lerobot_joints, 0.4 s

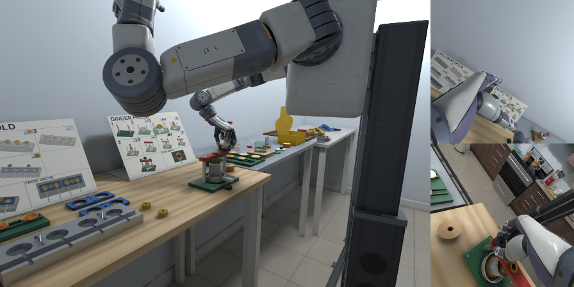R joints 84 35 -108 93 -72 97 41, 426 -202 144, -1 -1 -100, -96 -28 1, 22, tips 17 29 124, 24 65 125, 7 67 125, -10 42 57, -22 42 51. L joints 63 35 -13 117 63 -85 96, 554 137 605, 24 -91 -34, -95 -29 9, 96, tips 15 12 123, 21 -106 124, 4 -106 125, -13 -107 122, -28 -104 102. Torso joints 835. Base. Camera 2 779 368, 42 -89 -19, -90 -43 1
{"right_j1.pos": 83.8, "right_j2.pos": 35.0, "right_j3.pos": -108.2, "right_j4.pos": 93.2, "right_j5.pos": -71.8, "right_j6.pos": 96.9, "right_j7.pos": 40.7, "right_grip.pos": 22, "right_thumb_x.pos": 16.8, "right_thumb_y.pos": 29.5, "right_thumb_z.pos": 124.3, "right_index_x.pos": 23.9, "right_index_y.pos": 65.0, "right_index_z.pos": 124.8, "right_middle_x.pos": 6.9, "right_middle_y.pos": 67.1, "right_middle_z.pos": 124.8, "right_ring_x.pos": -10.5, "right_ring_y.pos": 42.2, "right_ring_z.pos": 56.6, "right_little_x.pos": -21.9, "right_little_y.pos": 42.3, "right_little_z.pos": 51.3, "left_j1.pos": 62.5, "left_j2.pos": 35.1, "left_j3.pos": -13.3, "left_j4.pos": 116.9, "left_j5.pos": 63.2, "left_j6.pos": -85.3, "left_j7.pos": 96.4, "left_grip.pos": 100, "left_thumb_x.pos": 15.0, "left_thumb_y.pos": 12.0, "left_thumb_z.pos": 123.1, "left_index_x.pos": 21.1, "left_index_y.pos": -105.6, "left_index_z.pos": 124.2, "left_middle_x.pos": 4.0, "left_middle_y.pos": -106.2, "left_middle_z.pos": 125.3, "left_ring_x.pos": -12.6, "left_ring_y.pos": -106.9, "left_ring_z.pos": 121.5, "left_little_x.pos": -28.1, "left_little_y.pos": -104.4, "left_little_z.pos": 102.2, "t1.pos": 835.1, "forward.pos": 0.0, "left.pos": 0.0, "turn_left.pos": 0.0}

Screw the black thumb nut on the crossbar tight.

{"right_j1.pos": 79.8, "right_j2.pos": 48.0, "right_j3.pos": -102.7, "right_j4.pos": 95.4, "right_j5.pos": -61.1, "right_j6.pos": 77.5, "right_j7.pos": 74.3, "right_grip.pos": 7, "right_thumb_x.pos": 17.1, "right_thumb_y.pos": 52.0, "right_thumb_z.pos": 116.4, "right_index_x.pos": 22.8, "right_index_y.pos": 55.2, "right_index_z.pos": 122.0, "right_middle_x.pos": 5.4, "right_middle_y.pos": 58.5, "right_middle_z.pos": 121.6, "right_ring_x.pos": -10.7, "right_ring_y.pos": 42.4, "right_ring_z.pos": 56.4, "right_little_x.pos": -21.2, "right_little_y.pos": 41.5, "right_little_z.pos": 52.0, "left_j1.pos": 62.4, "left_j2.pos": 35.3, "left_j3.pos": -13.1, "left_j4.pos": 117.0, "left_j5.pos": 63.4, "left_j6.pos": -85.2, "left_j7.pos": 96.3, "left_grip.pos": 100, "left_thumb_x.pos": 15.0, "left_thumb_y.pos": 12.0, "left_thumb_z.pos": 123.1, "left_index_x.pos": 21.1, "left_index_y.pos": -105.6, "left_index_z.pos": 124.2, "left_middle_x.pos": 4.0, "left_middle_y.pos": -106.2, "left_middle_z.pos": 125.3, "left_ring_x.pos": -12.6, "left_ring_y.pos": -106.9, "left_ring_z.pos": 121.5, "left_little_x.pos": -28.2, "left_little_y.pos": -104.4, "left_little_z.pos": 102.2, "t1.pos": 835.1, "forward.pos": 0.0, "left.pos": 0.0, "turn_left.pos": 0.0}
